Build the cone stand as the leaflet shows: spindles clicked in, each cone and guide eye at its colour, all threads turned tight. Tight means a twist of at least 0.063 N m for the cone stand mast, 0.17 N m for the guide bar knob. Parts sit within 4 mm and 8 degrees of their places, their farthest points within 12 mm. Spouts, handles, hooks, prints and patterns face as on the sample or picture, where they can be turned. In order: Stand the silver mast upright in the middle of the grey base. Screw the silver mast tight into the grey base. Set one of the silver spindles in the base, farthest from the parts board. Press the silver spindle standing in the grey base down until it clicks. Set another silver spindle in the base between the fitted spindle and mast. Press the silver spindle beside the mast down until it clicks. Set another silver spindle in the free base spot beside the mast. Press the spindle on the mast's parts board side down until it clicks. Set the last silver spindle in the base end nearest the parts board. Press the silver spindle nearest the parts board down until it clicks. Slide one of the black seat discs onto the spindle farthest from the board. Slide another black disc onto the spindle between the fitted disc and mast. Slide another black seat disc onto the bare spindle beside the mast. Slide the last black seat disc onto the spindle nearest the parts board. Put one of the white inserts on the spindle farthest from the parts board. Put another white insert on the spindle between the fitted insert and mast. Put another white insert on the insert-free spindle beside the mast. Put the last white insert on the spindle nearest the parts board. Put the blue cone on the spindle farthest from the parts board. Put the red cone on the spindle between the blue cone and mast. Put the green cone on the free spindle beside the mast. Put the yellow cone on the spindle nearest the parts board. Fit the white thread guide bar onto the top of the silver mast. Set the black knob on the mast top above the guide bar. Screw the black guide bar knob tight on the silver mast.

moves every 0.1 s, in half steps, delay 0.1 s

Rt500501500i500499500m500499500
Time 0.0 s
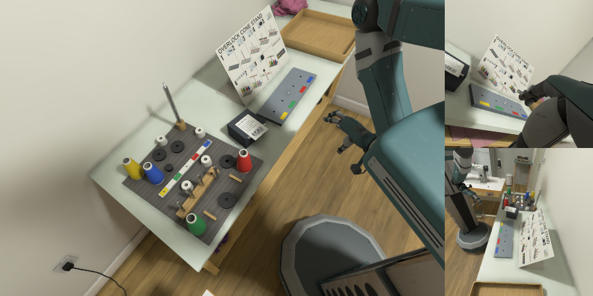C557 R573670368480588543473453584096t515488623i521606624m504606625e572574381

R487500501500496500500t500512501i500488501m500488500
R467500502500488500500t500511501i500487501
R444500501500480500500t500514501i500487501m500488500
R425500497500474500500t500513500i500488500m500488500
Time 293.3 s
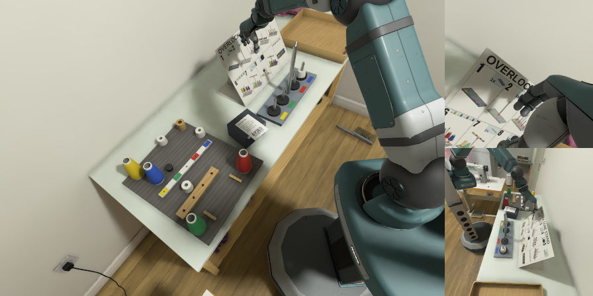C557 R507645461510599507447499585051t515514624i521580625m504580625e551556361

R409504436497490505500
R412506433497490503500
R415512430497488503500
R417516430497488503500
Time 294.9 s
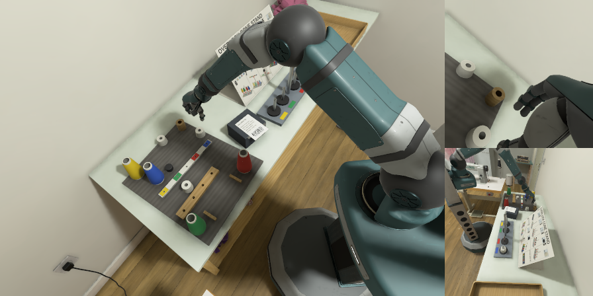C557 R451680406501600500425501566051t515514624i521580625m504580625e522566348

R495562495
R499544498
R501524498
hold
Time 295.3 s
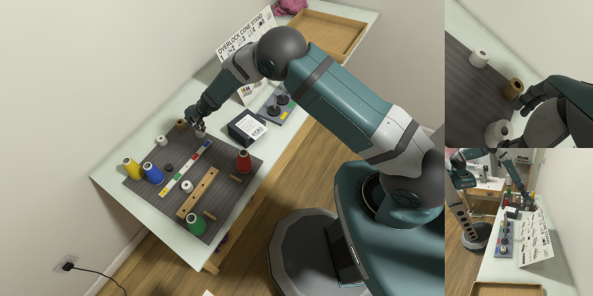C557 R449694404500600500424500566051t515514624i521580625m504580625e518575350

hold
hold
R502508501
R502516501
R502524501500500500500
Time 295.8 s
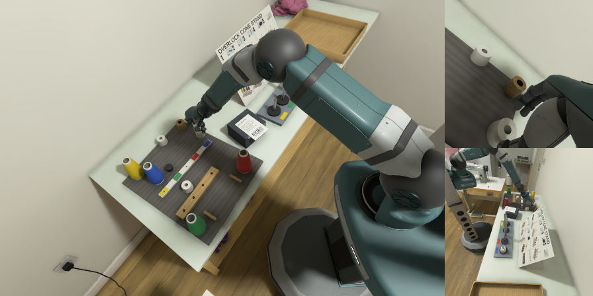C557 R450695404500600500424500566051t515514624i521580625m504580625e517576350

R502526501
R500524500
R500516500
R501508498
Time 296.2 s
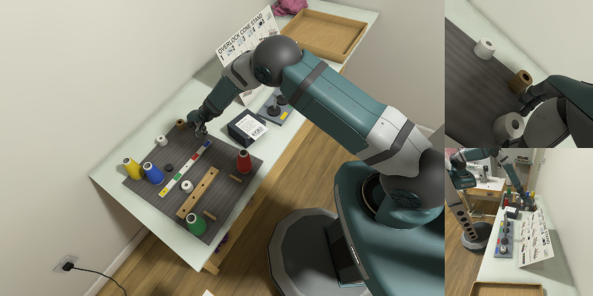C557 R450700404500600500425500566051t515514624i521580625m504580625e516580352

hold
hold
Rt500505500i500495500m500495500
hold
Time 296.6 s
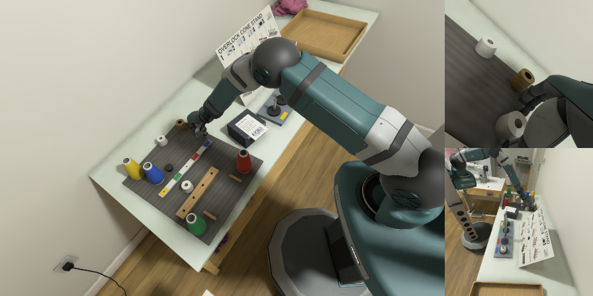C557 R450702404500600500424500566051t515514624i521580625m504580625e516581352

Rt500505500i500495500m500495500
Rt500504500i500495500m500495500
Rt500504500i500495500m500495500
Rt500504500i500495500m500495500
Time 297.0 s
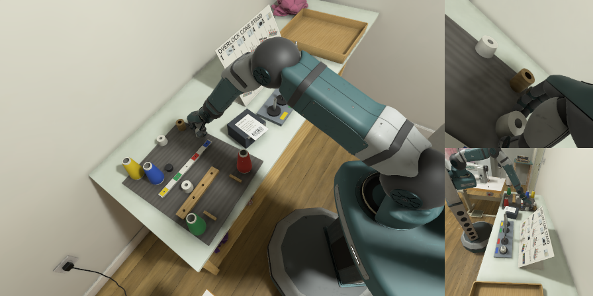C557 R450702404500600500424500566038t515519624i521573625m504573625e516581352

Rt500504500i500495500m500495500
Rt500499500i500495500m500495500
Rt500502500i500499500m500499500
Rt500506499i500498499m500500499
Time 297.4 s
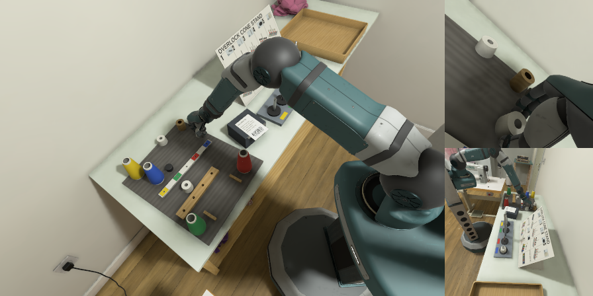C557 R450701404500600500424500566033t515520625i521568626m504568626e516581352

Rt500508499
Rt500508499i500496499m500498499
Rm500497499
Rt501506499
hold
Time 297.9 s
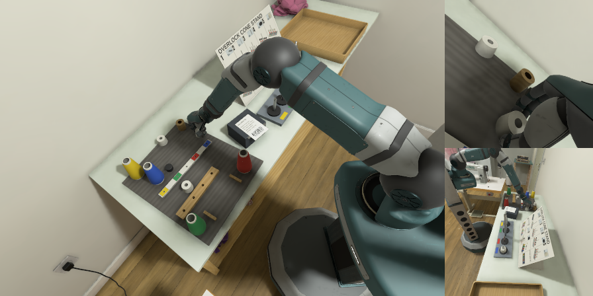C557 R450701404500600500424500566032t515522625i521569625m504569625e516581352

hold
R501482502
R503460505
R510438515500502500500
